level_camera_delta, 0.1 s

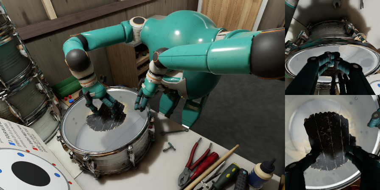R -184 452 447, 17 98 -6, 94 -18 -29, 65, tips 0 -42 145, 12 41 147, -12 41 146. L -49 464 477, -43 90 -7, 2 -7 -100, 0, tips 0 -2 140, 12 10 138, -12 2 144. Base. Camera 1378, -5 64 77, 100 7 0

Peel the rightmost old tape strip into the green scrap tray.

R500512500500500499501t500499500i500500500m500501500 L501517499501500498500t500482488i500507498m500517490 B500500500
